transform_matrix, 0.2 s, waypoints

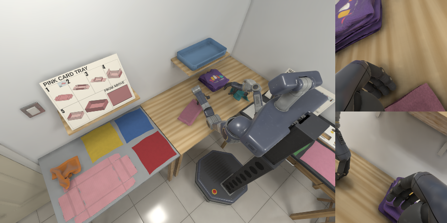R 469 -279 123, 37 26 -89, 88 20 42, 41, tips 15 19 124, 21 75 125, 4 75 125, -13 75 122, -28 78 109. L 564 -58 19, -8 11 -99, -34 93 13, 41, tips 15 -19 124, 21 -75 126, 4 -75 126, -13 -75 122, -28 -77 109. Base. Camera -60 753 1225, 47 -34 -81, -56 -83 2
right matrix: -0.288 0.885 0.366 0.469 0.945 0.200 0.260 -0.279 0.157 0.421 -0.894 0.123; gripper: 0.041; thumb: 0.015 0.019 0.124; index: 0.021 0.075 0.125; middle: 0.004 0.075 0.125; ring: -0.013 0.075 0.122; little: -0.028 0.078 0.109
left matrix: -0.937 -0.342 -0.075 0.564 -0.348 0.931 0.107 -0.058 0.033 0.126 -0.991 0.019; gripper: 0.041; thumb: 0.015 -0.019 0.124; index: 0.021 -0.075 0.126; middle: 0.004 -0.075 0.126; ring: -0.013 -0.075 0.122; little: -0.028 -0.077 0.109
base: 0.000 0.000 0.000

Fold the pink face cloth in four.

right matrix: -0.288 0.885 0.366 0.469 0.945 0.200 0.259 -0.279 0.156 0.420 -0.894 0.123; index: 0.021 0.074 0.125; middle: 0.004 0.074 0.125; ring: -0.013 0.076 0.122; little: -0.027 0.077 0.109
left matrix: -0.937 -0.341 -0.076 0.563 -0.348 0.931 0.107 -0.056 0.034 0.127 -0.991 0.017; gripper: 0.033; thumb: 0.016 -0.027 0.123; index: 0.021 -0.070 0.125; middle: 0.004 -0.072 0.125; ring: -0.013 -0.068 0.122; little: -0.028 -0.070 0.109
